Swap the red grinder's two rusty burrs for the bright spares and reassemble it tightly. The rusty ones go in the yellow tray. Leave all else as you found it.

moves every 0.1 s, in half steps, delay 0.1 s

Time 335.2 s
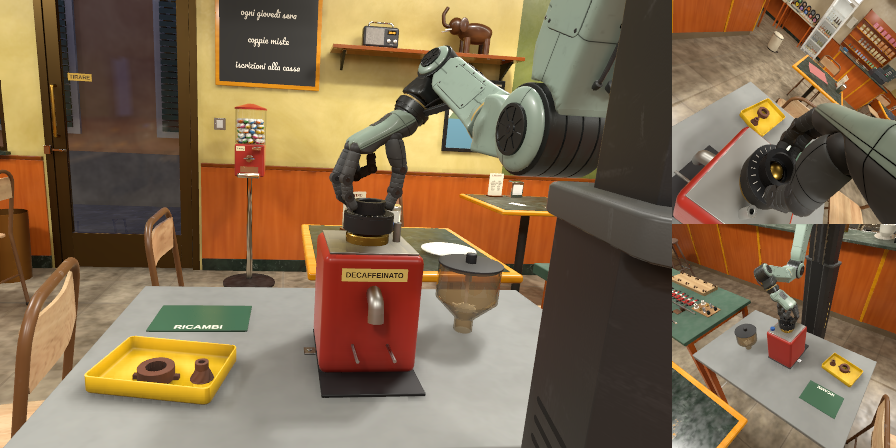C512 R521533450500600500402500478050t520522648i531591650m508591649r486552568e564499380

R500512500500498500500
R500508500
hold
hold
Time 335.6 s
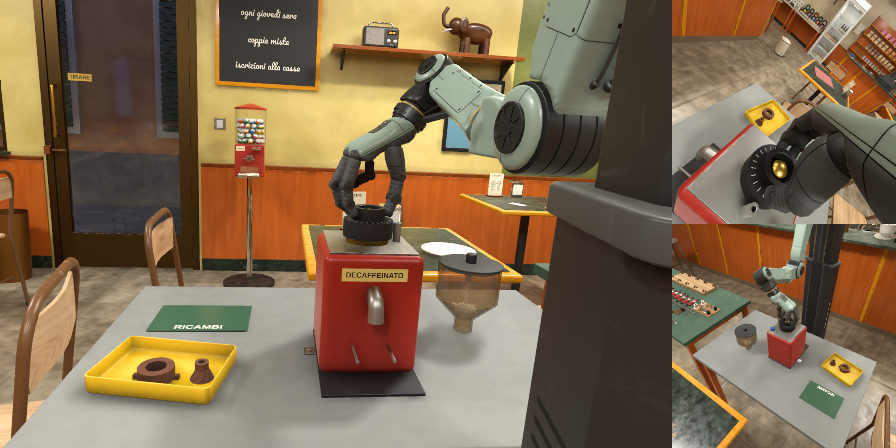C512 R521535450500600500403500476050t520522648i531591650m508591649r486552568e564498380

R502504499500540500500
R501504497500580500500
R501504497500592500500
R499504498500588500500
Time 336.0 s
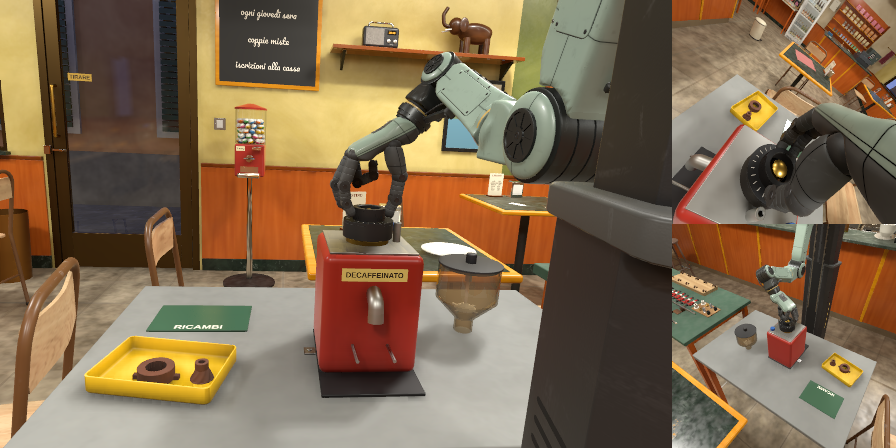C512 R521535450500600500401500513050t520522648i531591650m508591649r486552568e566502367

R500504500500582500500
R500502500502574499500
R500502500502570499500
R500502500503568501500
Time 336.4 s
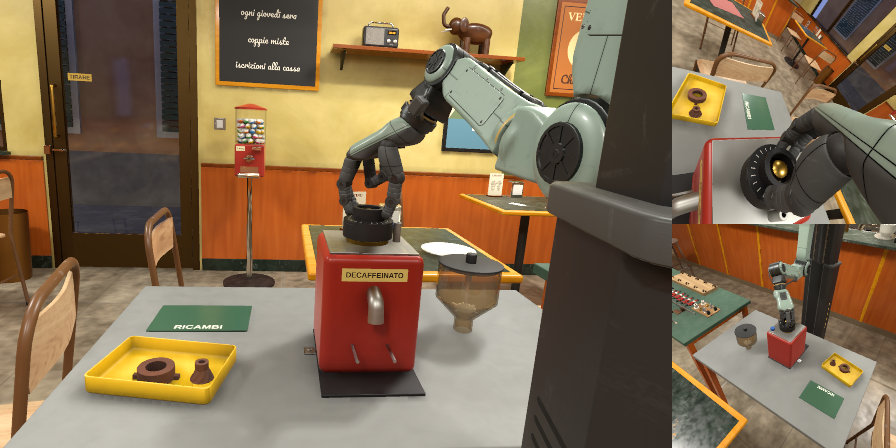C512 R521535450500600499425501566050t520522648i531591650m508590649r486552568e568505354

R500502500503564501500
R500502500500564500500
R500502500500564500500
R500502500502564499500
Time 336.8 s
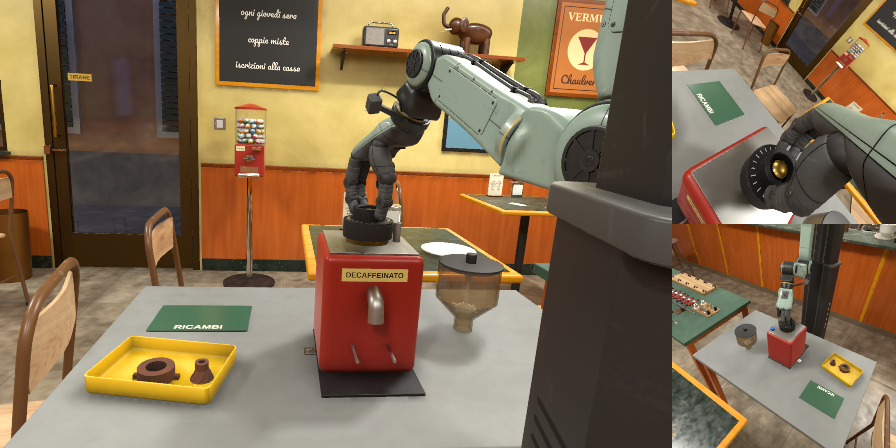C512 R521535450500600499465501594050t520522648i531591650m508590649r486552568e569505348

R500502500502564499500
R501502502500564500500
R501502502500566500500
R501502502499570498500
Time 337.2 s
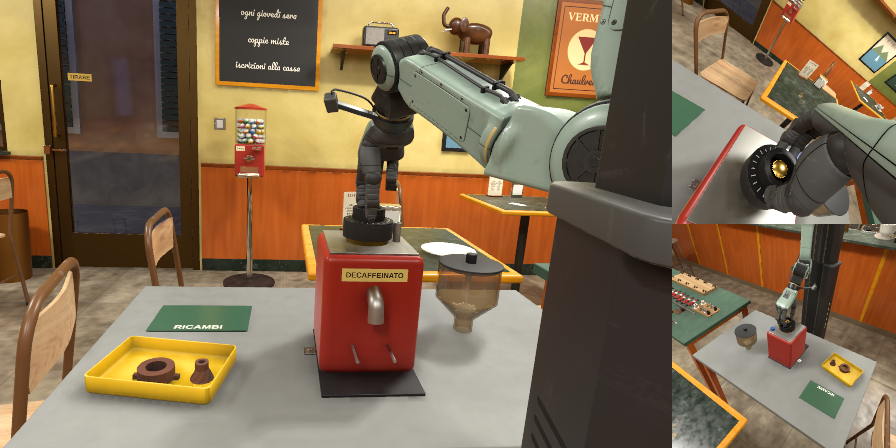C512 R521535449499600500513500599050t520522648i531591650m508590649r486552568e566505351

R501502502499576498500
R501502502500582500500t501524495i498488498m500490498
R501502502500580500500t501518497i498491499m500493499
R501502502499550498500t500506500i499497500m500497500
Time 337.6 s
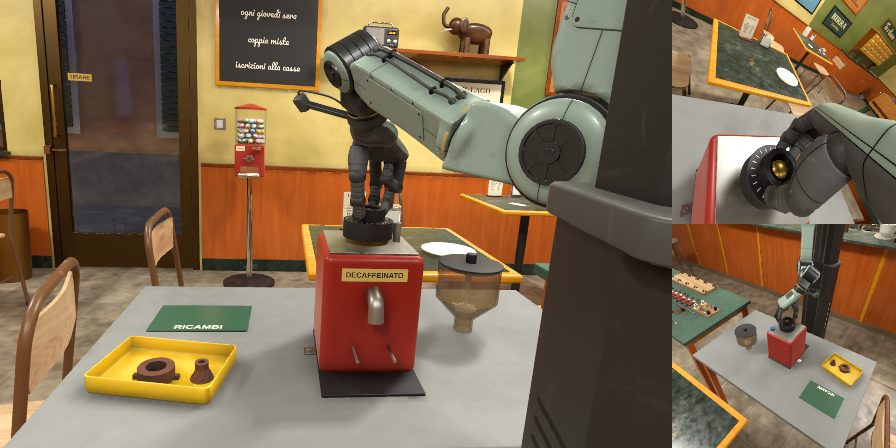C512 R521535449499600500565500576050t520521648i531591650m508590649r486552568e556503361

Rt501500500i501500500m500500499
Rt501500500i501501500m500501500
R502500499500494500500t501500500
R500500500500462500500t501500500i500502500m500501500
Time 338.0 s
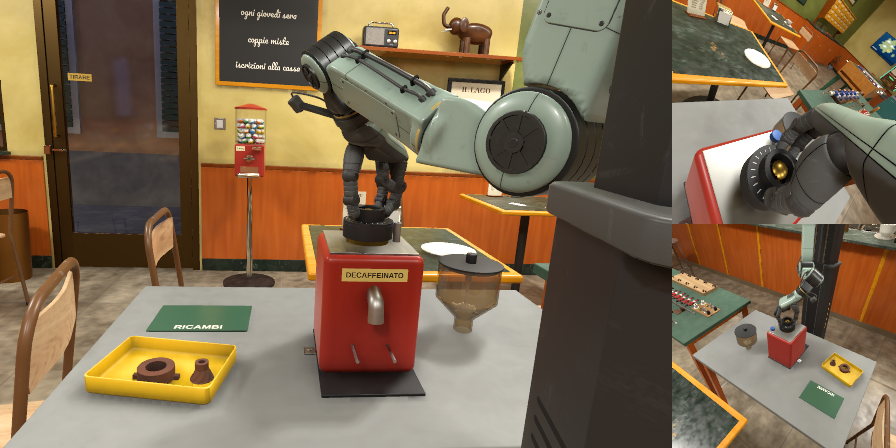C512 R521535449500600500575500566054t519519649i532592650m508591649r486552568e555502363

R500502500500430500500t501498500i500504500m500503500
R502500499500420500500
R502498499501424502500t500498500i500502500
R502498499503428501500r500499502
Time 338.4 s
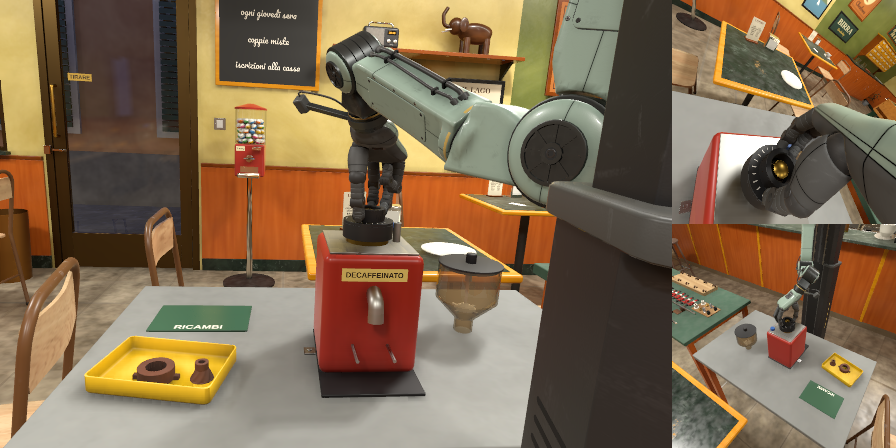C512 R521535450500600499535501594058t520517649i532595650m508594650r486552568e564504353

R500500500503432501500t499500500i499500500r500499506
R498500501501434502500m500501500r500499506
R500500500501438502500r500499507
R500498500501438502500r500499506
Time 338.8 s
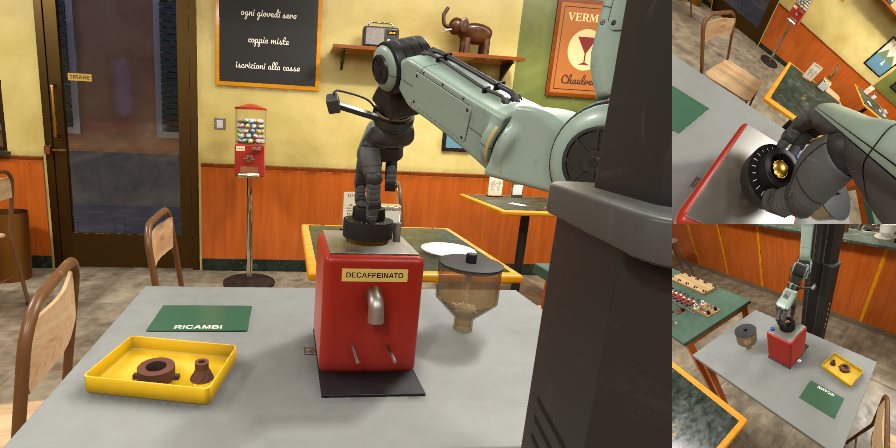C512 R521535450500600500484500599059t520517649i531595650m508595650r486550573e568505348

R502498499500438500500r500498505
R501500502500438500500r500499503
R501500502501436502500
R500500500501434502500r500500501
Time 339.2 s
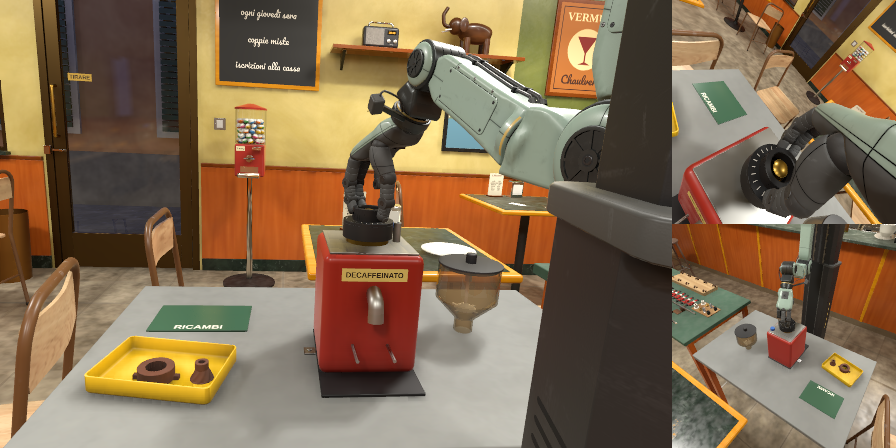C512 R521535449501600500441500580059t520517649i531595650m508595650r486548579e568505351

R500500500500432500500
R501500502500428500500
R501500502498424501500
R500500500497418499500t500503500i500497500m500498500
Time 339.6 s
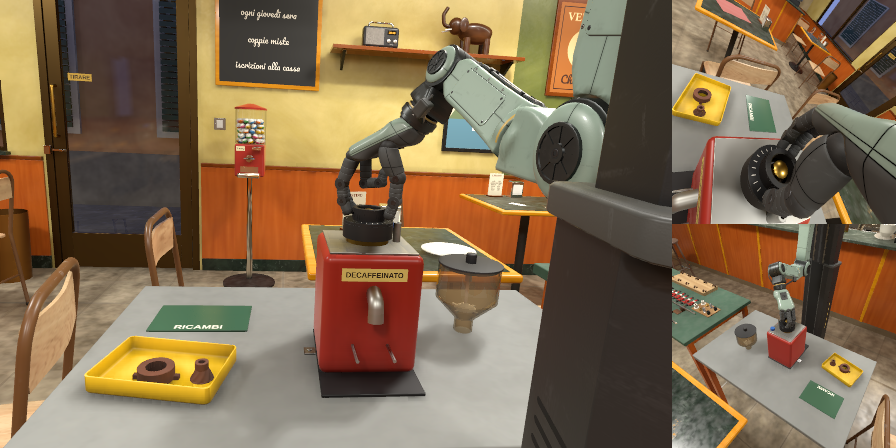C512 R521535449500600501408499538059t520517649i531595650m508595650r486548580e567503364

R500500500499410498500t500506500i500494500m500494500
R500500500500416500500t500509500i500491500m500491500
R501498502498450501500t500506500i500489500m500489500
R502498499497484499500i500498499m500499499
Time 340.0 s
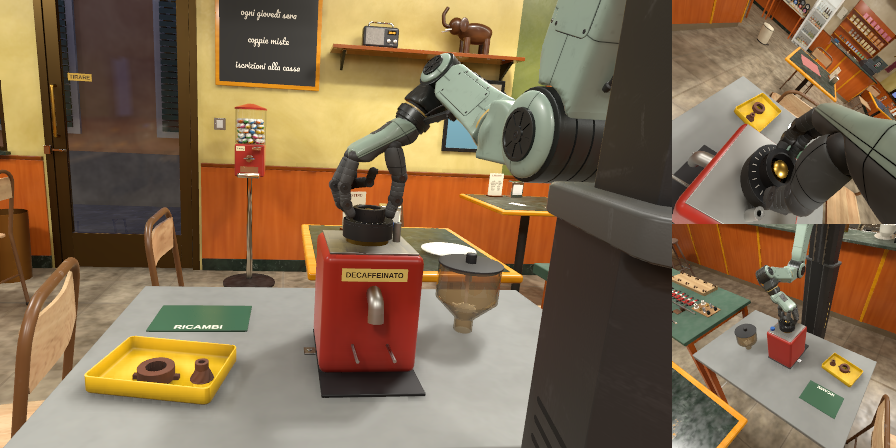C512 R521535450499600501402499479051t520520649i531591650m508591650r486548580e564499379

Rt500514498i499495499m500496498r500500497
Rt501523496i498491498m500492497r500500496
R502500499500510500500t502524495i498489498m500490497
R500500500500544500500t502524495i499486498m500487497r500500497
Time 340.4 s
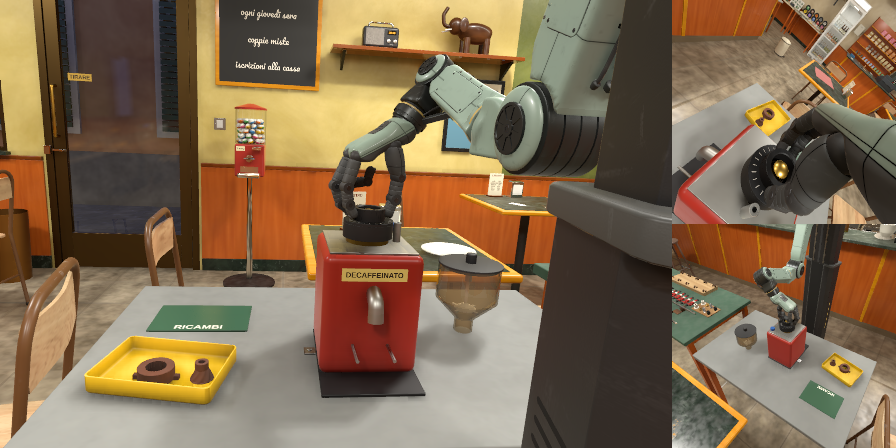C512 R521535450500600500403500477050t519522649i531591650m508591650r486549577e564499379

R500500500499578498500r500500497
R499500498500588500500r500500497
R499500498500586500500r500501497
R500500500500580500500r500501497
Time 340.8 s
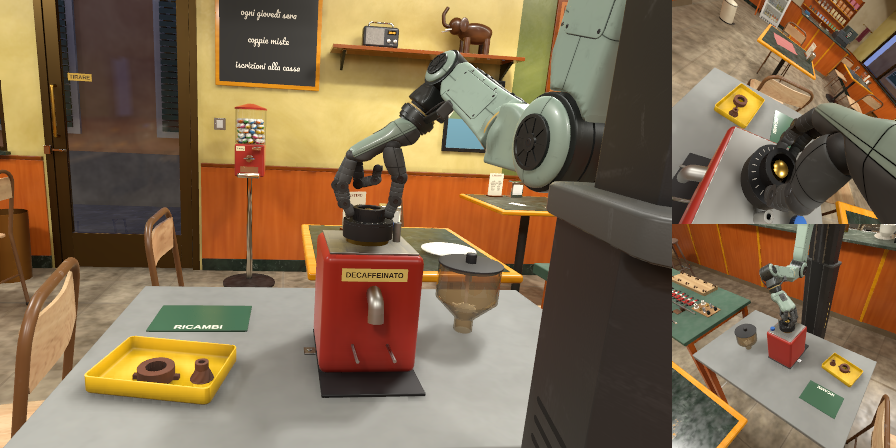C512 R521535449500600500405500531049t519522649i532590650m508591650r486549573e567503362

R500500500502574499500
R500500500502568499500r500501497
R500498500502564499500
R500498500502564499500
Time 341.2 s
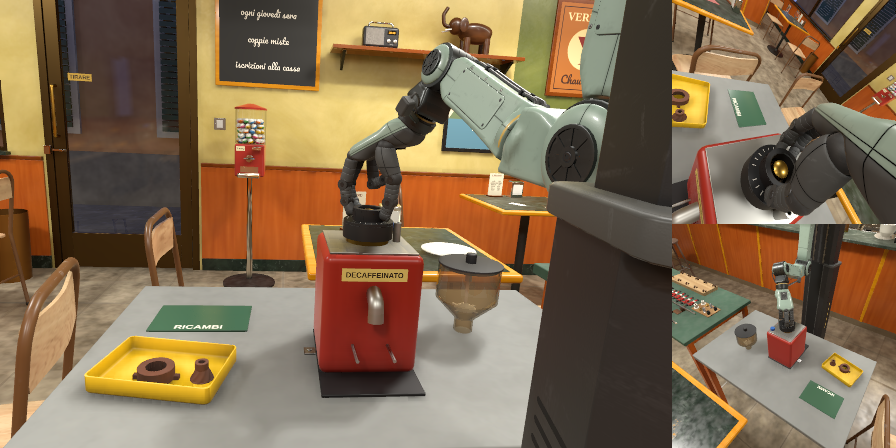C512 R521535449500600500435500576049t520522649i532590650m508590650r486550570e568505351

R500500500500564500500r500501498
R500498500500562500500
R502498499500562500500
R502500499500562500500
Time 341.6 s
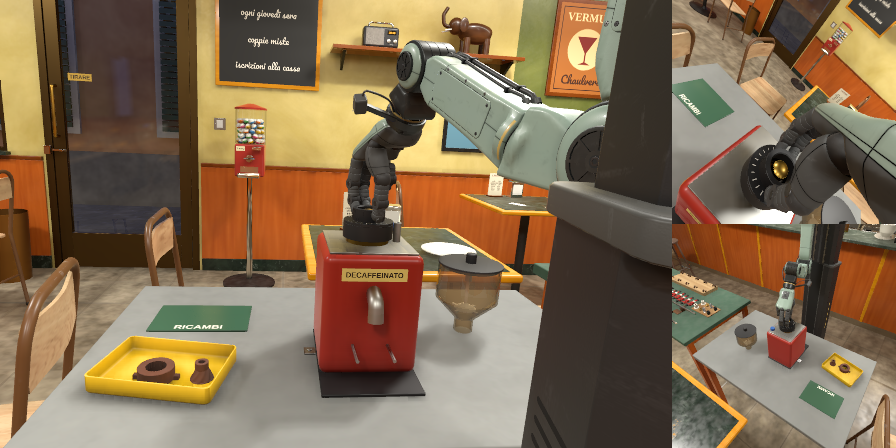C512 R521535449500600500478500598049t520522649i532590650m508590650r486551567e569505348

R500498500499564498500
R500498500499566498500
R501498502500570500500
R503498501500574500500
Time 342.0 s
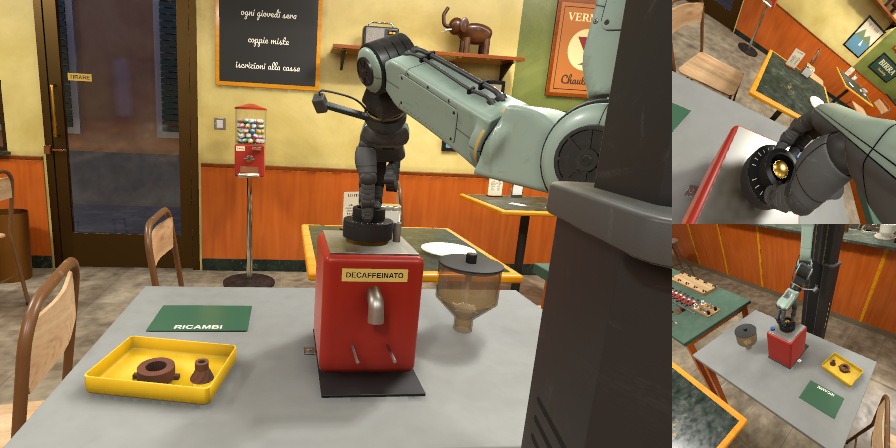C512 R521535449500600500527500596049t520522649i532590650m508590650r486551567e564504353

R502500499500580500500
R500498500498576501500t502518497i498491498m500492498
R501498502497546499500t500505500i499497500m500498500
Rt500499500i500501500m500501500
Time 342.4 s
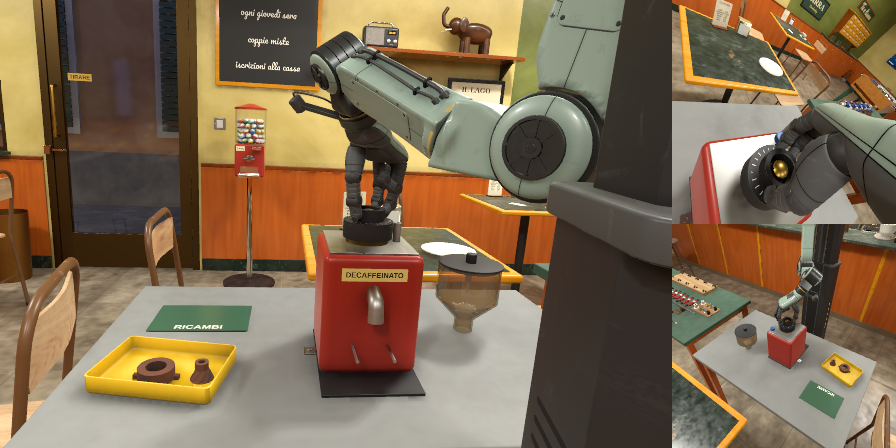C512 R521535450499600500574500567049t520521649i532590650m508590650r486551567e555502363

R502500499
R502500499500490500500t501500500i500501500m500501500
R502500499500458500500i500501500m500501500
R502502499500428500500t499498500i500504500m500504500
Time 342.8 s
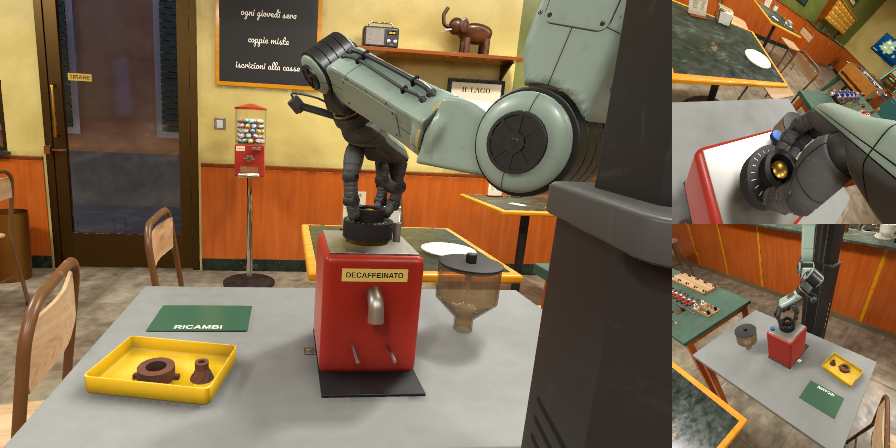C512 R521535450500600500571500571054t521519649i532591650m508592650r486551567e557503361

R502500499500420500500t499497500i500505500m500505500r500499504
R501498497501424502500t498497499i499504500m500503500r500499506
R500500500501428502500t499499500i499501500r500499506
R500500500501430502500r500499507
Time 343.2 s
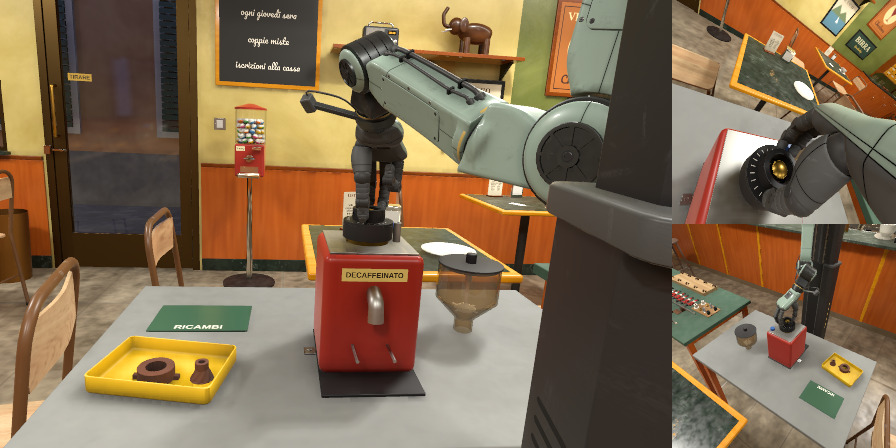C512 R521535449500600499521500598061t519516649i531596650m508596650r486550572e566505351

R498500501503434501500t500501500r500499506
R500500500503438501500r500499505
R502500499501438502500
R502500499501438502500
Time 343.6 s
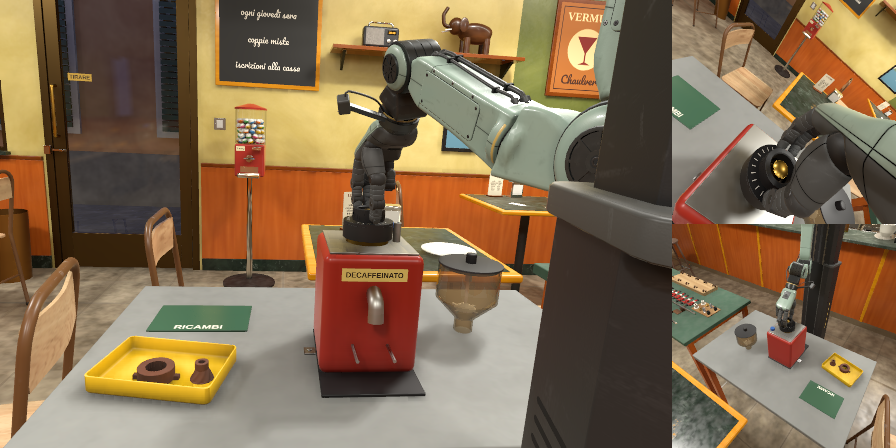C512 R521535450501600500478500597060t519516649i531595650m508596650r486549578e569505348

R500500500500438500500
R500500500500436500500r500500501
R501500502498434501500
R501500502498432501500
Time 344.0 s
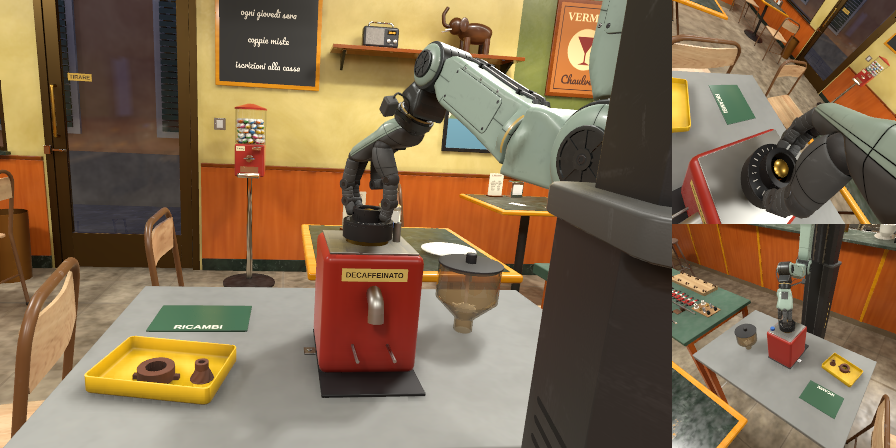C512 R521535449500600500430500571060t519517649i531595650m508596650r486549580e568505354

R500498500500428500500
R500500500500422500500
R501500502498416501500t500503500i500496500m500497500
R501500502497410499500t500506500i500493500m500493500
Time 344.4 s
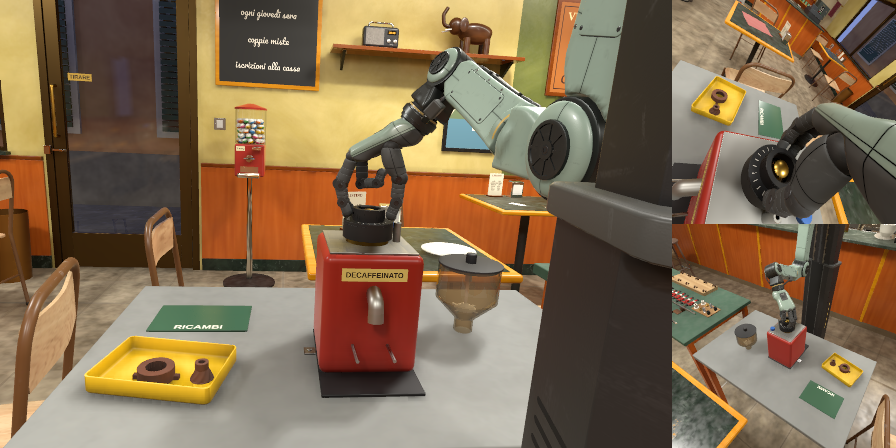C512 R521535449500600501405500530060t519517649i531595650m508596650r486549580e567503364

R501500502497418499500t500510500i500490500m500490500
R500498500498454501500t500511500i500498500m500499500
Rt500505499i499496499m500497499r500500499
Rt500514497i499492498m500494497r500500496
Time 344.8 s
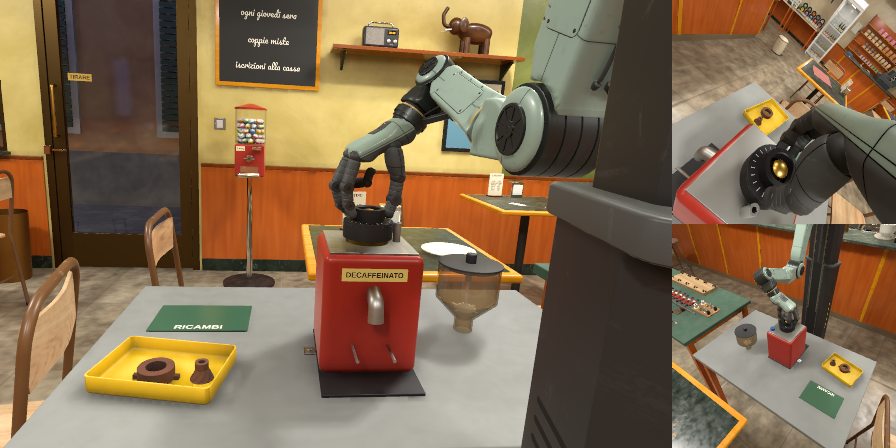C512 R521535450499600500403499476052t520521649i531592651m508592651r486549580e564499380

R499500498499500498500t502521495i499487497m499488496
Rt502522495i499487497r500500496
Rt503523496i499486498m500487497r500500497
R502498499500512500500r500500497
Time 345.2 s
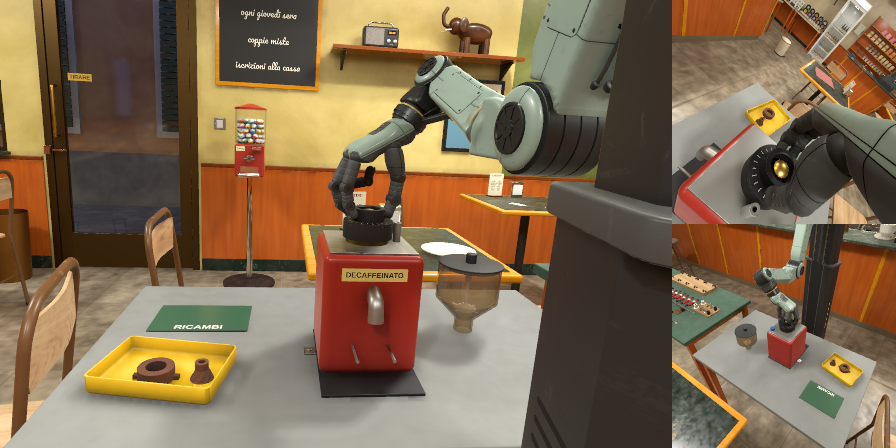C512 R521536450500600500403500476050t519522648i531590650m508591649r486549575e564499380

R502498499500548500500r500500497
R502500499500580500500t503524495r500501497
R501500497500588500500
R501498497502586499500r500501497
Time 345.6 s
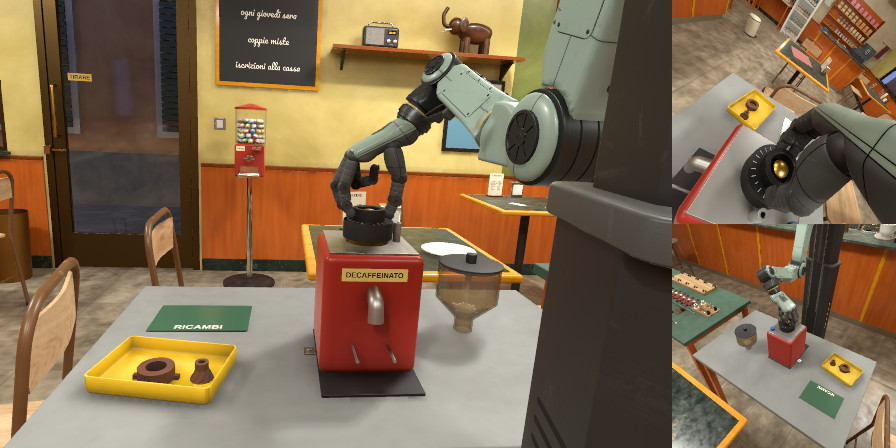C512 R521535450500600500401500517050t519522649i532590650m508591650r486549572e566503366

R502498499502580499500
R502498499502572499500r500501497
R502498499502568499500
R500498500502566499500
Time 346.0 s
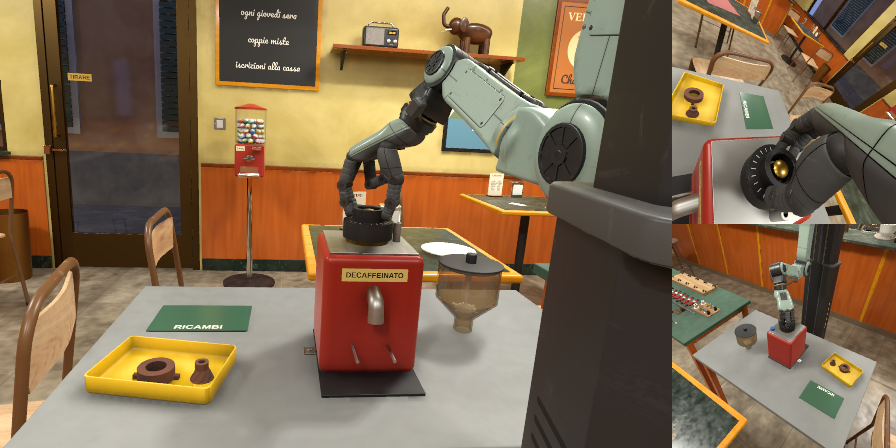C512 R521535450500600500427500568050t519522649i532590650m508591650r486550569e568505352

R500498500500564500500
R502498499500564500500
R500498500502562499500
R500498500502562499500
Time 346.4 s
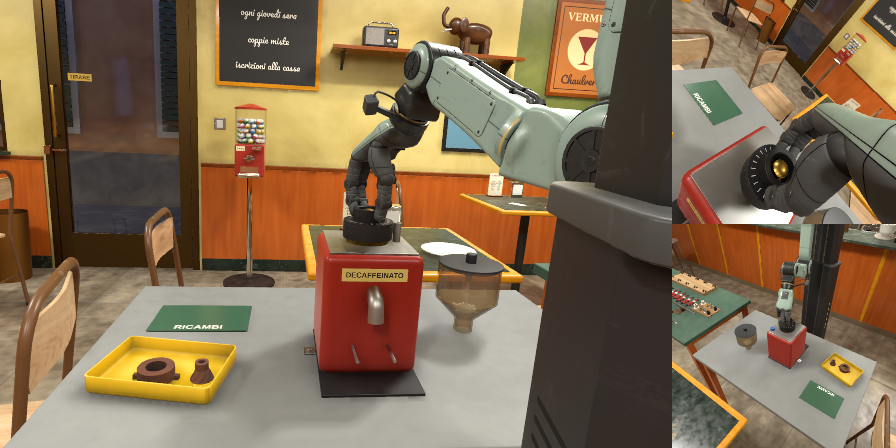C512 R521536450500600500468500595050t520521649i532590650m508590650r486551568e569505348

R500498500500562500500
R500498500500564500500
R500498500500566500500
R500498500500570500500
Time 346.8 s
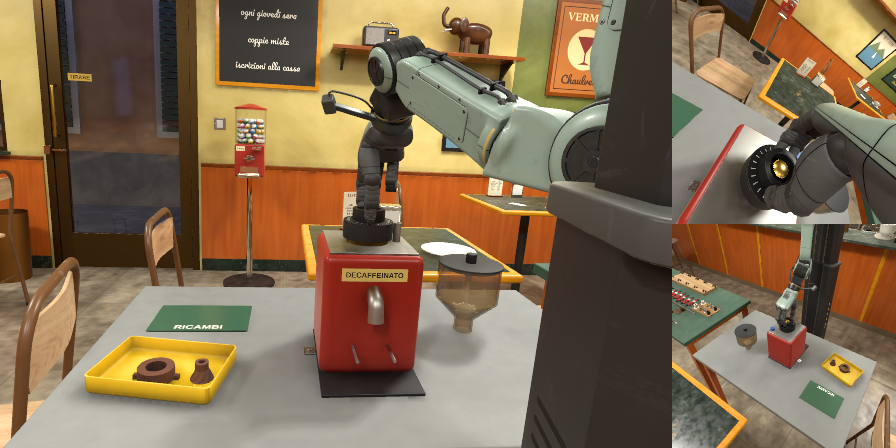C512 R521536449500600500516500599050t519521649i532590650m508590650r486551568e566505351

R500498500499576498500
R501498502497580499500
R501498502500574500500t502516497i498491498m500493498r500501500
R502498499500542500500t500504500i500498500m500498500r500501500
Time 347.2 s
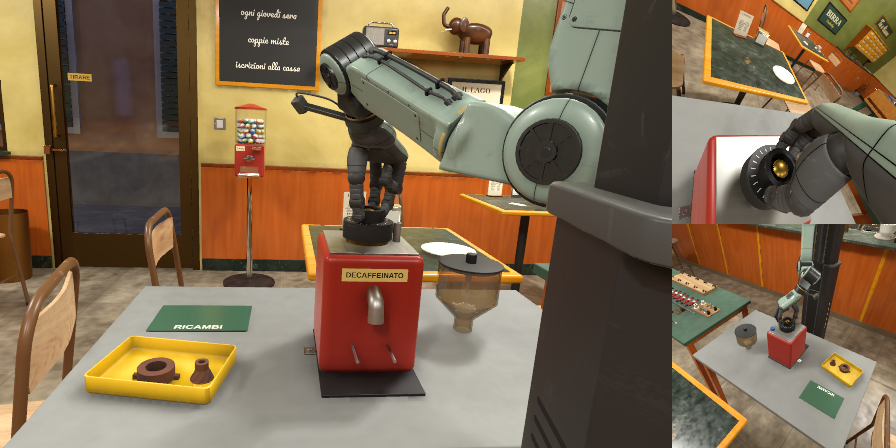C512 R521536449500600500567500574050t519521649i532589650m508590650r486551568e556503362

Rt501500500i500501500m500501500r500499500
R502498499t501500500i500501500r500499500
R500500500500488500500t501500500i500501500m500501500
R500500500500456500500i500501500m500501500
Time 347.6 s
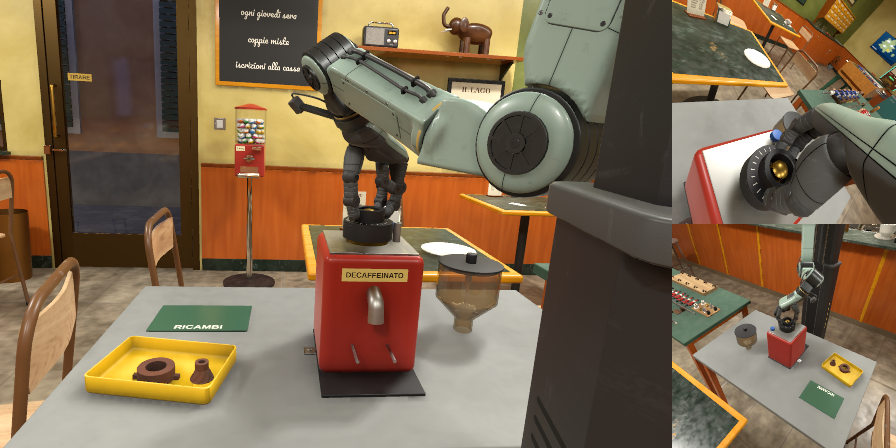C512 R521535449500600500575500567054t520519649i532591650m508592650r486550568e555502362

R500500500500426500500t500497500i500504500m500504500
R502500499500420500500t499496500i500505500m500505500
R504500499500424500500i500504500m500503500
R502500499501428502500t499500500r500499505
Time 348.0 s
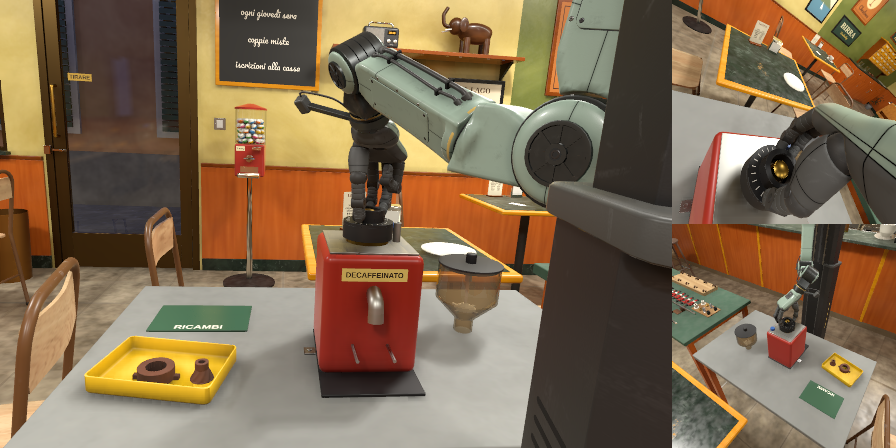C512 R521535450500600500532500595061t520516649i532595650m509596650r486550568e565505353

R498500501501432502500i499500500m500499500r500498507
R498500501501436502500t500502500r500498509
R500500500503438501500r500499507
R502500499503438501500
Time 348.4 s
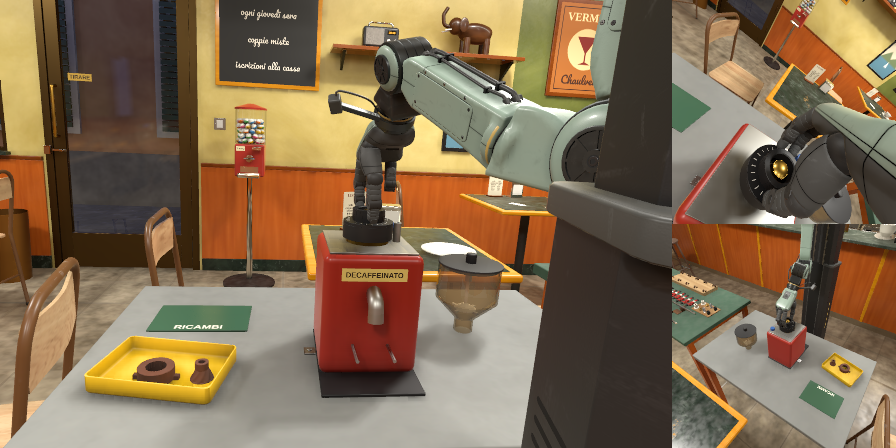C512 R521535450500600500482500598060t519517649i531596650m508596650r487548576e569505348

R501500497500438500500
R500500500498438501500r500500501
R501500502498436501500
R501500502500434500500r500500501
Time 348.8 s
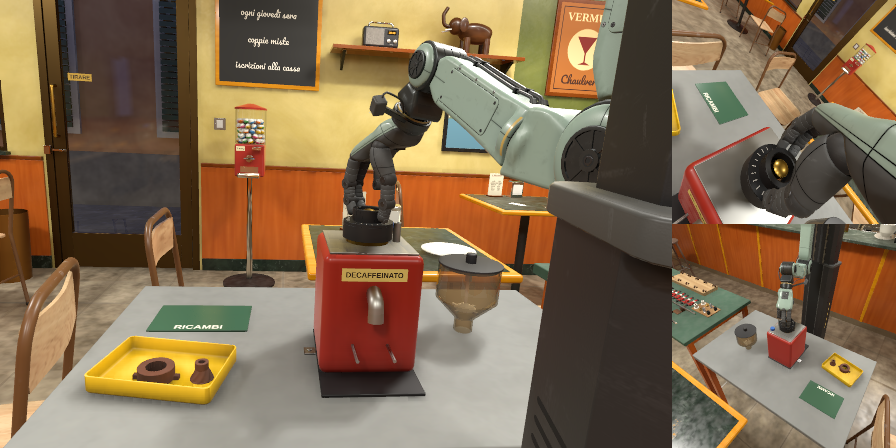C512 R521535449500600500439500579060t519517649i531596650m508595650r487548579e568505352

R500500500500432500500
R500500500498426501500
R500500500498420501500
R501500502498416501500t500503500i500496500m500496500
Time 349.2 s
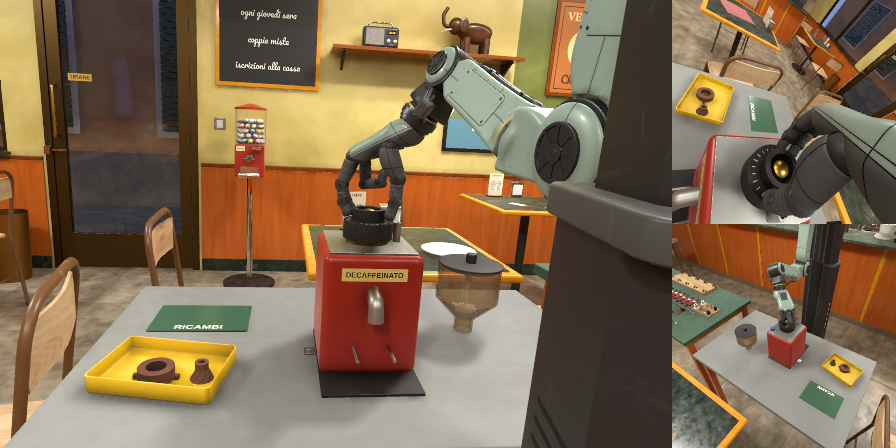C512 R521535449500600500407500536060t519517649i531596650m508595650r486548580e566503365

R501500502498410501500t500507500i500493500m500493500
R500500500500422500500t500510500i500490500m500490500
R500498500499458498500t500506500i500497500m500500499
R501498497497488499500t500506499i499495499m500497499r500500499
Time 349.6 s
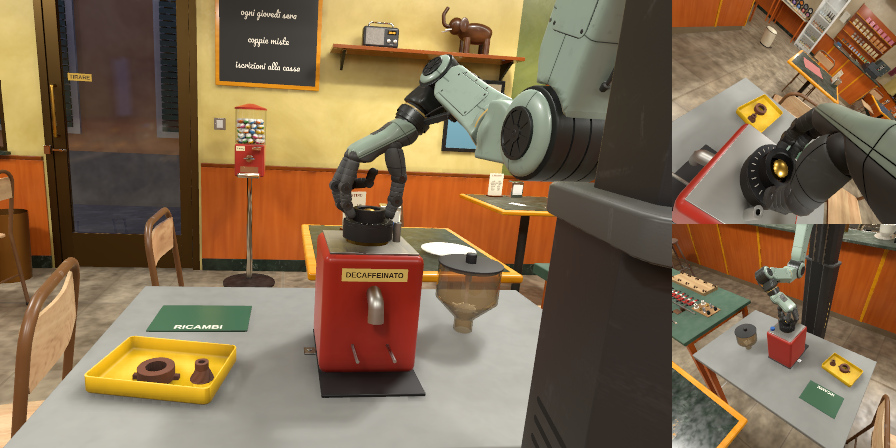C512 R521535450499600501403500478052t520520649i531591651m508590651r486548580e564499379

Rt501515497i499492498m499493497r500500497
Rt502523495i498487497m499488497r500500496
R502500499500516500500
R500500500499552498500t503524495i499486497m500487497r500500496
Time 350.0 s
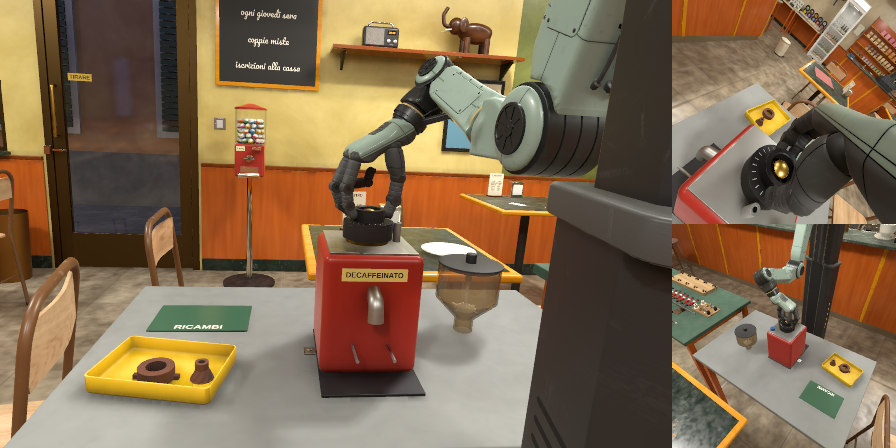C512 R521536450500600500403500477050t519522649i531591650m508591650r487548577e564499378

R501498497499582498500
R501498497502588499500i499486498m500488497r500500497
R502498499503584501500r500501497
R502498499501578502500
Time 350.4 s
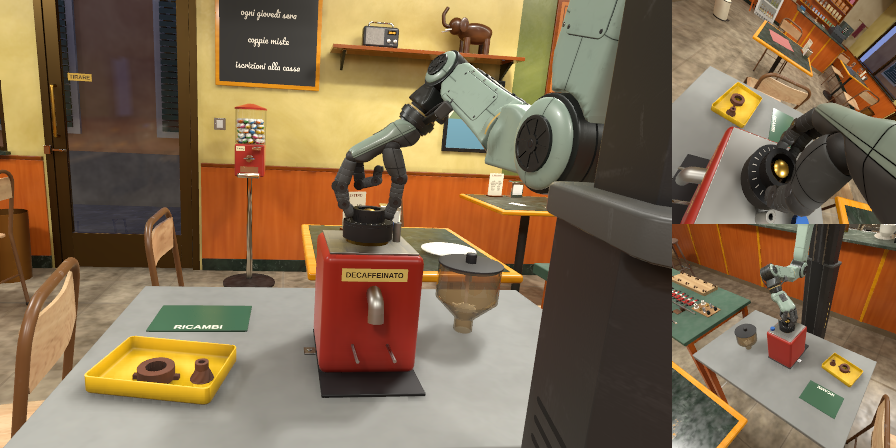C512 R521536450500600500406500534050t519522649i531591650m508590650r487548573e567504361

R502498499500572500500r500501497
R500498500502568499500
R500498500502566499500r500501497
R500498500502564499500
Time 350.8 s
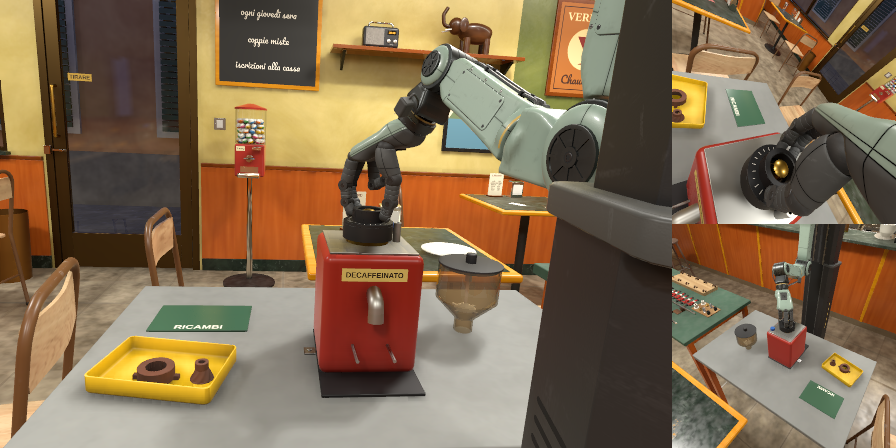C512 R521536450500600500437500578050t520522649i531591650m508590650r486550570e568505350

R500498500500562500500
R500498500500562500500r500502499
R500498500499562498500
R500498500499562498500
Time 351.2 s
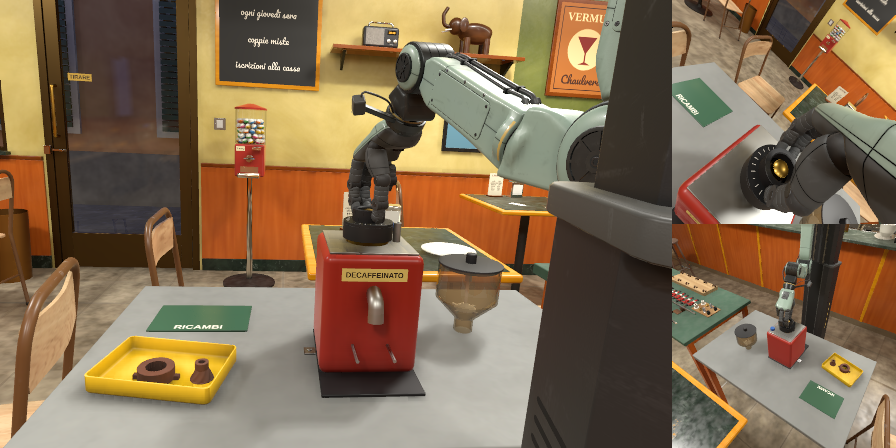C512 R521536450500600500480500598050t520521649i531591650m508590650r486551567e568505348

R500498500500564500500
R500498500500568500500
R500498500500570500500
R500498500500574500500
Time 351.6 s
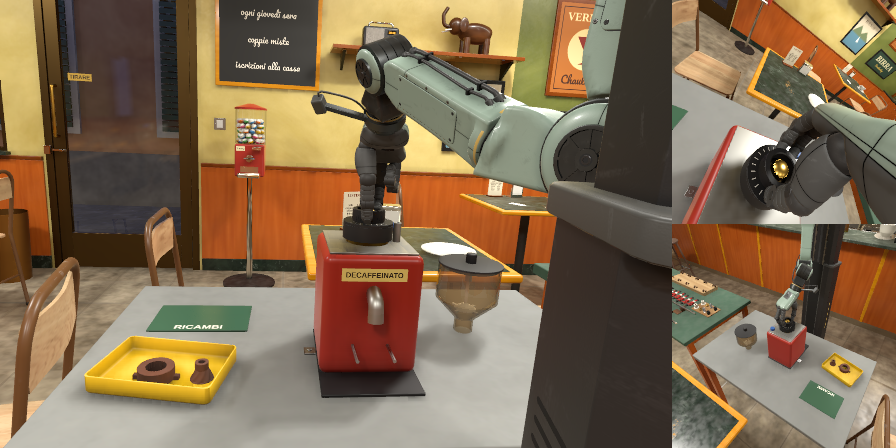C512 R521536449500600500530500595050t520521649i531590650m508590650r486552567e564504354

R501498502500582500500
R501498502499572498500t501515498i499492499m500493499
R500498500497538499500t500503500i500499500m500499500
Rt501500500i500501500m500501500
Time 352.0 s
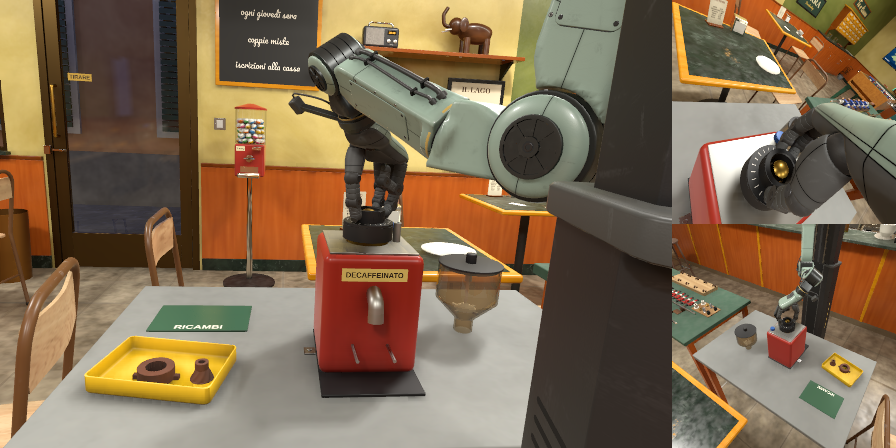C512 R521536450500600501574499567050t519521649i531590650m508590650r486552567e555502363

Rt501500500i500501500
R502500499500486500500t501500500i500501500m500501500
R502500499500452500500t501500500i500501500m500501500
R500500500500424500500t500497500i500504500m500504500
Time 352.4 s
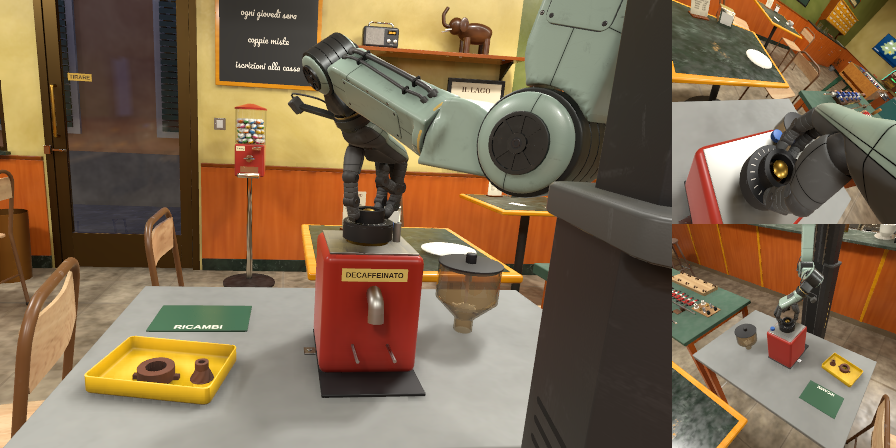C512 R521536449500600500572500569054t520519649i532592650m508591650r486552567e555502362

R502500499500420500500t500496500
R504500499501426502500
R502500499501428502500t499499500r500498504
R500502500501432502500t499501500i499500500r500499506
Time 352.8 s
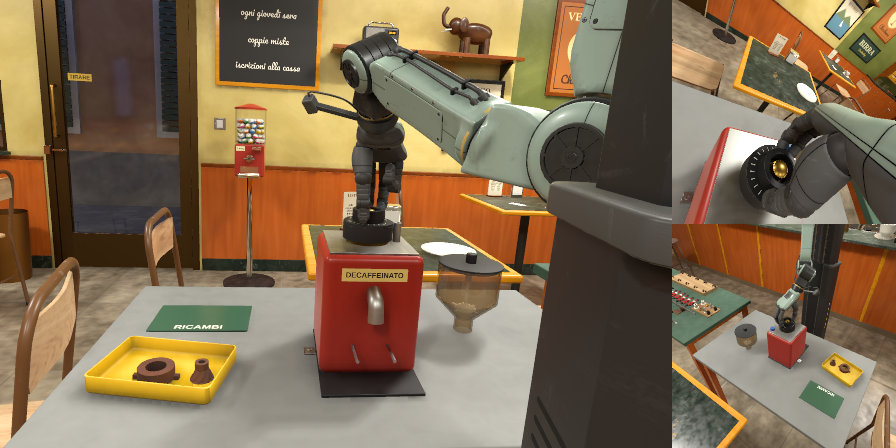C512 R522536449500600500525500597061t520515649i532596650m508595650r486552567e565505352

R498502501501436502500r500499506
R500500500503438501500r500499507
R502498499503438501500t500501500
R501500497500438500500r500498505
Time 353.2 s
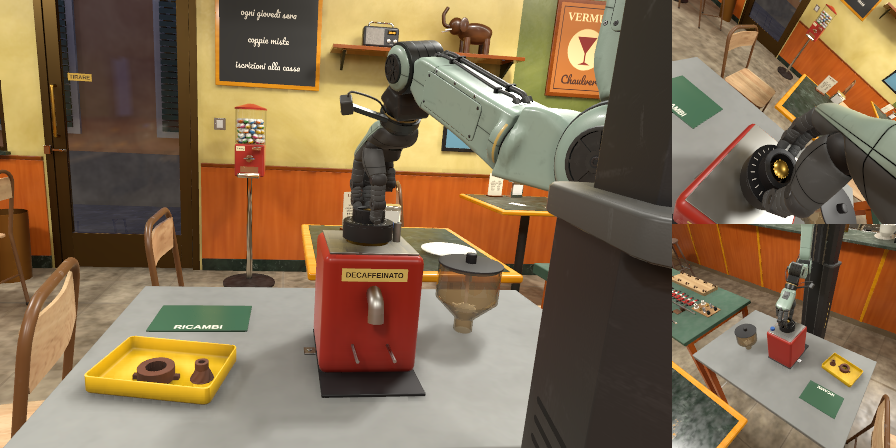C512 R521536450500600500469500595060t519516649i531596650m508595650r487550576e569505348

R500500500500438500500
R500502500498438501500r500499502
R501500502498436501500
R501500502500434500500
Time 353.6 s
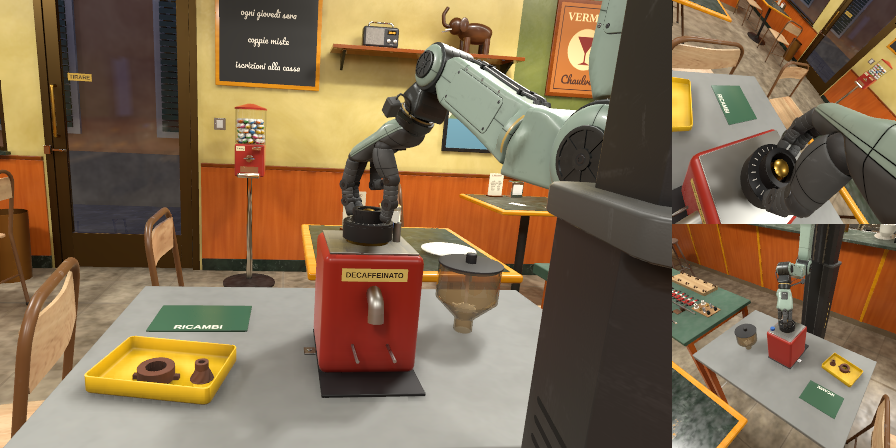C512 R521536449500600500429500570060t519517649i531596650m508595650r487548579e568505354

R500500500500428500500
R500500500498422501500
R501500502498416501500t500503500i500496500m500496500
R501500502497410499500t500507500i500493500m500493500
